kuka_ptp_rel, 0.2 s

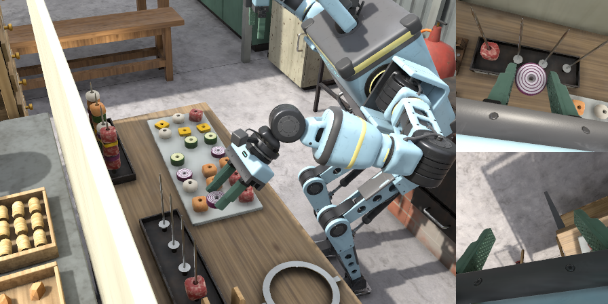R joints 152 53 -75 122 -55 110 -102, 363 -231 236, 0 0 -100, 0 100 0, 110. L joints 148 74 -98 92 -106 64 32, 633 526 188, 69 13 -71, 19 -98 0, 43. Torso joints 280. Base. Camera 771 1260 848, -17 -79 -59, -98 20 2

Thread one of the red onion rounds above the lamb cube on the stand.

L: PTP_REL {A1 -0.73, A2 -1.60, A3 1.93, A4 -10.37, A5 3.73, A6 -0.70, A7 -9.03}
L: GRIP(41.5)
